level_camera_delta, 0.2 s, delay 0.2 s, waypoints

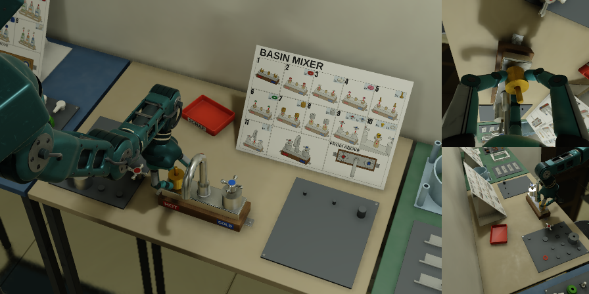R -112 1295 1108, 25 96 10, 58 -23 78, 36, tips 0 -25 151, 23 13 152, -24 14 152. Base. Camera 1383, 0 73 68, 100 0 0

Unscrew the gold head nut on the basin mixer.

R502498500500398499485t500517492i475486486m525485486 B500500500
